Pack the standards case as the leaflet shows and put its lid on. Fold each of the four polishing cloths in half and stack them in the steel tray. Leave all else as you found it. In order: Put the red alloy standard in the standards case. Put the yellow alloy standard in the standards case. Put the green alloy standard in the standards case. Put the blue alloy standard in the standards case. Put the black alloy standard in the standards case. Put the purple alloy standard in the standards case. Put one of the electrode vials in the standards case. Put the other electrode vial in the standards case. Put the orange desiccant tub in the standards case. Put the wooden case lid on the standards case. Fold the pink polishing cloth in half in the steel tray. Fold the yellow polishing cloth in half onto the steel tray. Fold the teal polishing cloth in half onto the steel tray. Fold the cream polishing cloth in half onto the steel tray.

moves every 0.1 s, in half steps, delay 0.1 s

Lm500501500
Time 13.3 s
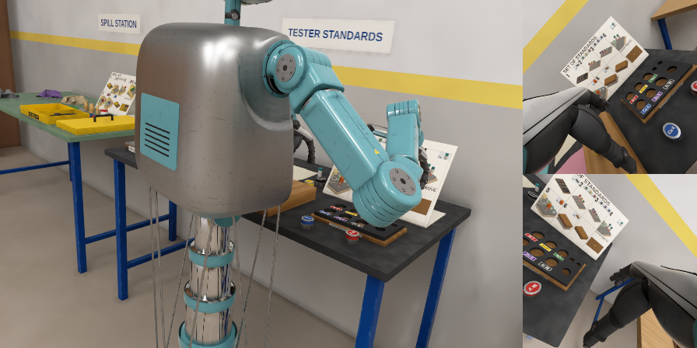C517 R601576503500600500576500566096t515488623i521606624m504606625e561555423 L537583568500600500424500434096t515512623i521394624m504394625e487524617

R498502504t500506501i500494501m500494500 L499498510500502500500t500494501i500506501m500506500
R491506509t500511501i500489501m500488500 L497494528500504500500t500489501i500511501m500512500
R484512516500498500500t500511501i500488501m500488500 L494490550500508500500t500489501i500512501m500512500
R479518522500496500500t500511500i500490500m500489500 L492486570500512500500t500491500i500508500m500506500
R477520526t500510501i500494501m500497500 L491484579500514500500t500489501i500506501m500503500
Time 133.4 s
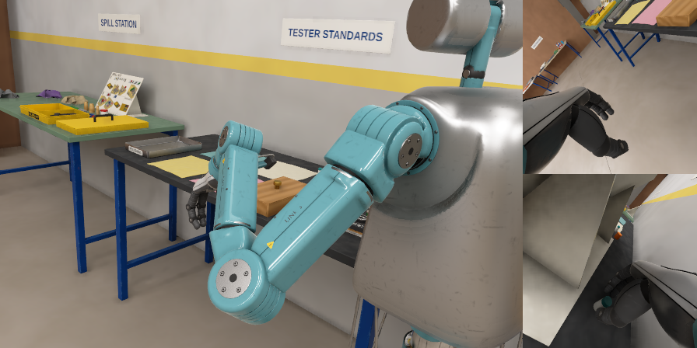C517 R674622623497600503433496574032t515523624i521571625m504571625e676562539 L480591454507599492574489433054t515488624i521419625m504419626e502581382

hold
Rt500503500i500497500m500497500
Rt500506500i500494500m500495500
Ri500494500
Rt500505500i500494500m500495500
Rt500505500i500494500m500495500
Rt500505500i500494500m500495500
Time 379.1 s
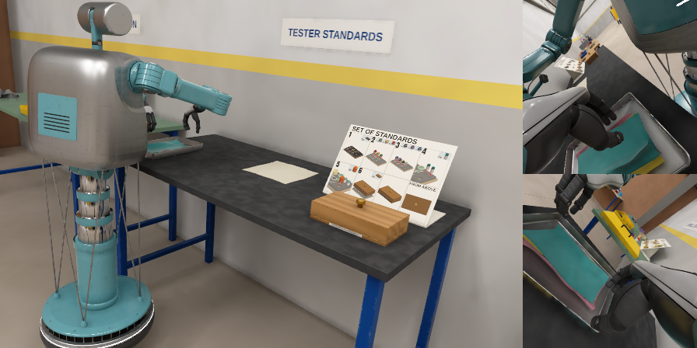C517 R422603758504599509421497562060t515509624i521584625m504584625e460555675 L369602737504600496419506559024t515473624i521434626m504433625e278555747

R573502440501502508500
R571502440501502506500
R571502440501502506500
R573502440501504506500e526488431
R573502440501504506500e522484432
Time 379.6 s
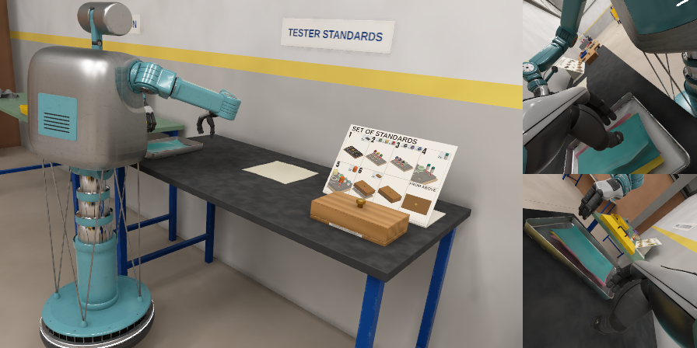C517 R442604741498599512424491564060t515509624i521584625m504584625e470556654 L369603737504600496419506559024t515473624i521434626m504433625e278555747

R571502440503502506500e517486436
R571504440501502506500
R573510442501502506500
R571516444501502506500
R569522443
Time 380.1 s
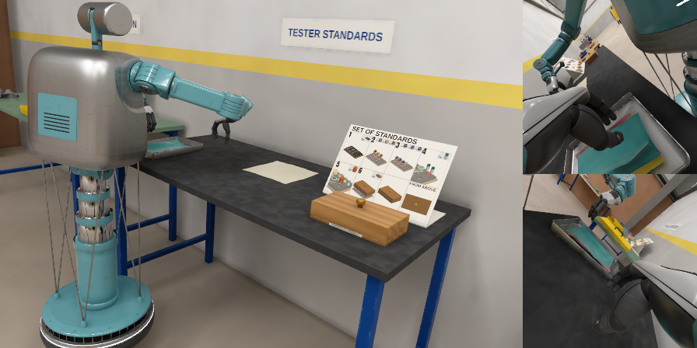C517 R461605725492599514426485565060t515509624i521584625m504584625e475552637 L369603737504600496419506559024t515473624i521434626m504433625e278555747

R569528443502500502500
R569532443502500502500
R569534445502500502500
R566534447502500502500
R562536451
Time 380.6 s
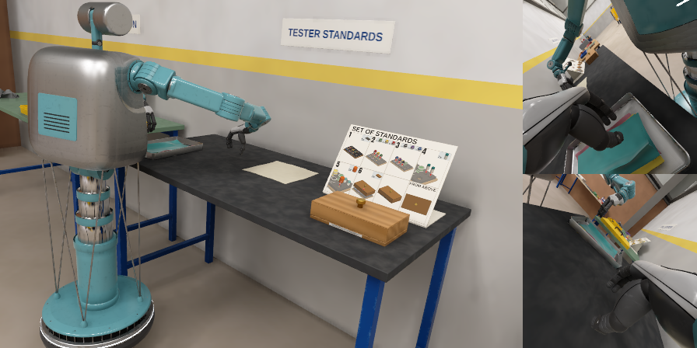C517 R480613710489598516427481565060t515509624i521584625m504584625e475552629 L369602737504600496419506559024t515472624i521434626m504433625e278555747

R549542461500500502500
R533544474
R518542486500500500500e496512516
R507532495e497508512
R502518498
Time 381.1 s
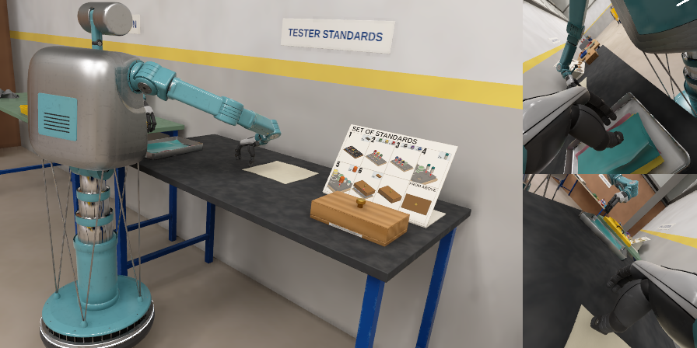C517 R490624702488598517427479565060t515509624i521584625m504584625e474556631 L369602737504600496419506559024t515473624i521434626m504433625e278555747

hold
hold
hold
R502502498
R506502497
R509504495
